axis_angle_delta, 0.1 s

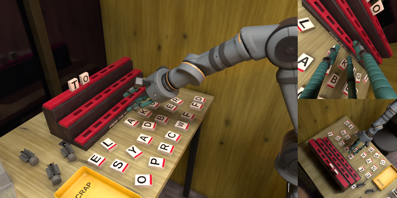R 712 83 111, 76 -5 -65, 65 6 76, 49. Base. Camera 323 637 571, 41 -72 -55, -87 -50 0

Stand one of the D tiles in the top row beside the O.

position: -2.4 -0.5 -2.7; rotation: -0.09 0.94 0.32 9.5
base: 0.0 0.0 0.0
